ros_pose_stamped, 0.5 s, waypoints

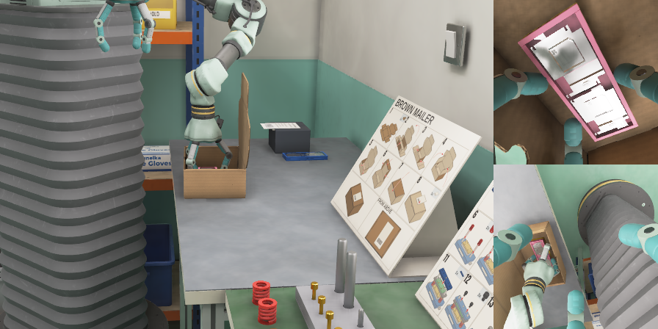R 397 -121 1130, 0 0 -100, -100 1 0, 86, tips 0 -51 147, 44 25 147, -44 26 147. L 387 132 781, 0 0 -100, 73 68 0, 60, tips 0 46 144, 29 -19 142, -28 -19 141. Base. Camera 1532 -1159 1288, -59 76 -27, 79 62 2
right_pose: {position: {x: 0.3971, y: -0.1213, z: 1.1296}, orientation: {x: -0.704, y: 0.710, z: -0.001, w: 0.002}}
right_gripper: {position: 0.0860}
right_thumb: {thumb_x: 0.0000, thumb_y: -0.0510, thumb_z: 0.1466}
right_index: {index_x: 0.0441, index_y: 0.0254, index_z: 0.1467}
right_middle: {middle_x: -0.0442, middle_y: 0.0257, middle_z: 0.1470}
left_pose: {position: {x: 0.3874, y: 0.1320, z: 0.7806}, orientation: {x: -0.401, y: -0.916, z: -0.001, w: 0.001}}
left_gripper: {position: 0.0600}
left_thumb: {thumb_x: 0.0000, thumb_y: 0.0456, thumb_z: 0.1443}
left_index: {index_x: 0.0287, index_y: -0.0195, index_z: 0.1415}
left_middle: {middle_x: -0.0276, middle_y: -0.0193, middle_z: 0.1406}
base: {forward: 0.0000, left: 0.0000, turn_left: 0.000}

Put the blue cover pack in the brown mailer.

right_pose: {position: {x: 0.3970, y: -0.1212, z: 1.1297}, orientation: {x: -0.704, y: 0.710, z: -0.001, w: 0.002}}
right_index: {index_x: 0.0437, index_y: 0.0254, index_z: 0.1467}
right_middle: {middle_x: -0.0441, middle_y: 0.0256, middle_z: 0.1471}
left_pose: {position: {x: 0.3874, y: 0.1320, z: 0.7808}, orientation: {x: -0.401, y: -0.916, z: -0.001, w: 0.001}}
left_gripper: {position: 0.0847}
left_thumb: {thumb_x: 0.0000, thumb_y: 0.0511, thumb_z: 0.1461}
left_index: {index_x: 0.0424, index_y: -0.0249, index_z: 0.1466}
left_middle: {middle_x: -0.0432, middle_y: -0.0249, middle_z: 0.1466}
base: {forward: 0.0001, left: -0.0001, turn_left: 0.000}
